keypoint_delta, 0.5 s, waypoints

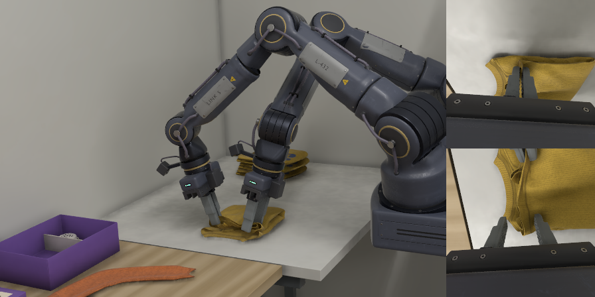R 36 549 1561, -28 96 1, 47 13 87, 44. L -45 554 1623, 28 96 -3, 47 -11 88, 3. Base. Camera 1362, -1 23 97, 100 5 0

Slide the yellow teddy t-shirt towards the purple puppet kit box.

R500501500503500506497499495 L500500500498501496502500504
